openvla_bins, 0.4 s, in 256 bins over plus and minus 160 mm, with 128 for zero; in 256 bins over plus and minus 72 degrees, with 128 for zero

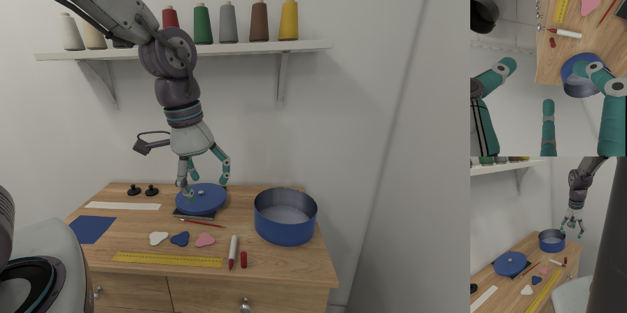R -61 51 420, 16 86 49, 38 -51 77, 63, tips 0 -44 123, 31 18 123, -31 18 123. Camera 494, -3 -92 -39

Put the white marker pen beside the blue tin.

137 164 169 115 66 100 91 128 133 127 123 125 126 133 125 126
